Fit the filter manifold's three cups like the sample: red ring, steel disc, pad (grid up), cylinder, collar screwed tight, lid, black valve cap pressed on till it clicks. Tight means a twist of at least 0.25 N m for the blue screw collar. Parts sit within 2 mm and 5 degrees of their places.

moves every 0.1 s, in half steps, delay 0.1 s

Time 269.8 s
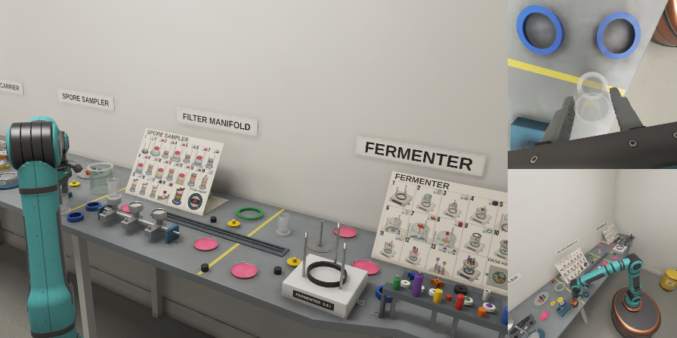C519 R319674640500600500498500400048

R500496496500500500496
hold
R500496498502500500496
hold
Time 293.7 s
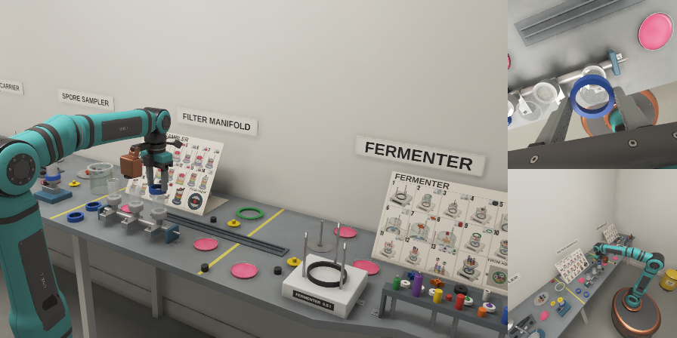C519 R421641598500600500581500441058

hold
hold
hold
R499512498
R499530498
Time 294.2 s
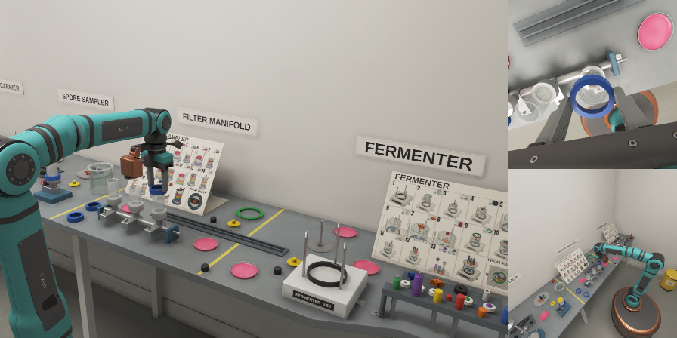C519 R422641597500600500581500441058

R499554498
R499570498
R499578496
R500574497
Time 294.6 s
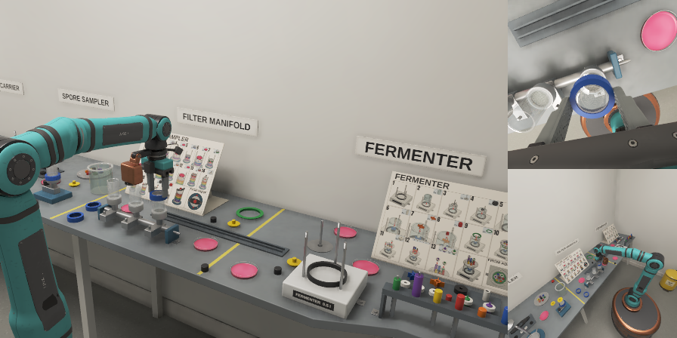C519 R422648597500600500581500441058

R500560497
R499542498500508500500
R499524498500546500500
R499510498500592500500
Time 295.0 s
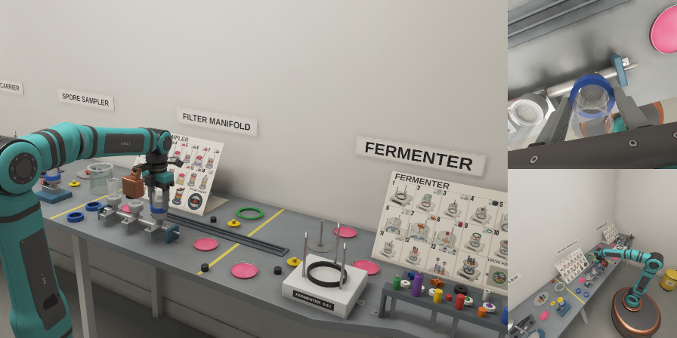C519 R422659597500600500580500440058

R499502498502628499500
R499500499500646500500
R499502497500650500500
R499502497500652500500
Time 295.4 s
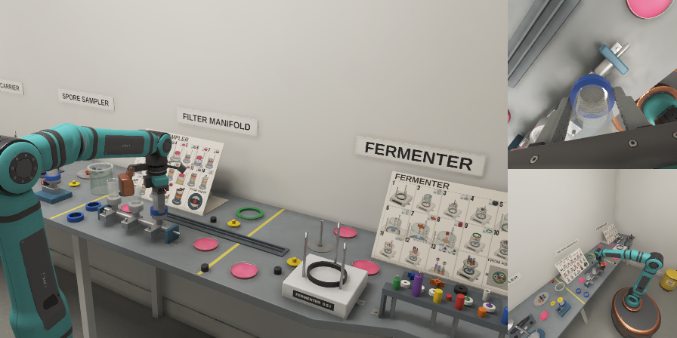C519 R422660597500600500535500406058

R500502498500652500500
R500502498500652500500
R499502498500652500500
R499500498500652500500
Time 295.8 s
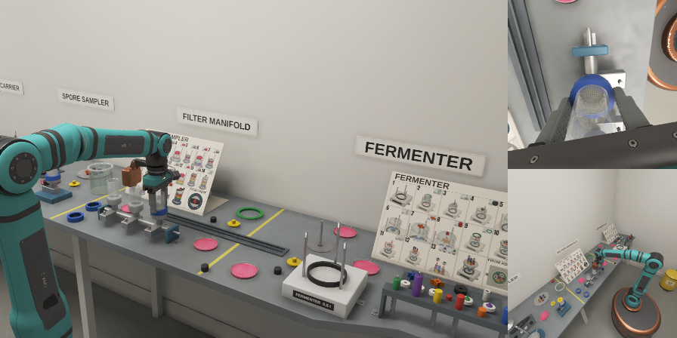C519 R422660597499600500454500411058

R500502497500652500500
R500502497500652500500
R499502497500652500500
R499502498500652500500
